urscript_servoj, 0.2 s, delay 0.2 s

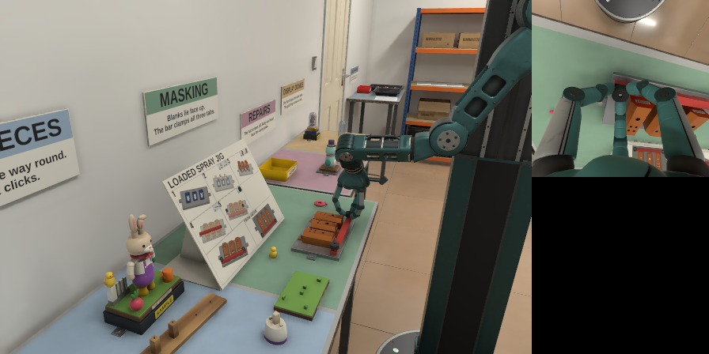R joints 89 21 64 -36 -94 -74, 26 -397 44, 4 -3 -100, 96 -26 5, 21, tips 0 -19 152, 16 9 151, -16 9 151. Torso joints 811. Base. Camera 1179 -212 601, -86 -36 -36, -39 92 0
servoj([1.5608, 0.3585, 1.1160, -0.6273, -1.6481, -1.2843])
rq_move(219)
set_thumb([0.000, -0.019, 0.152])
set_index([0.016, 0.009, 0.151])
set_middle([-0.016, 0.009, 0.151])
set_torso([0.811])
set_base([0.000, 0.000, 0.0000])

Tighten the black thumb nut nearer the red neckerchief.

servoj([1.6551, 0.5704, 0.7497, -0.2644, -1.9270, -0.4736])
rq_move(246)
set_thumb([0.000, -0.002, 0.144])
set_index([-0.002, -0.001, 0.140])
set_middle([0.003, -0.003, 0.139])
set_base([0.000, 0.000, 0.0005])
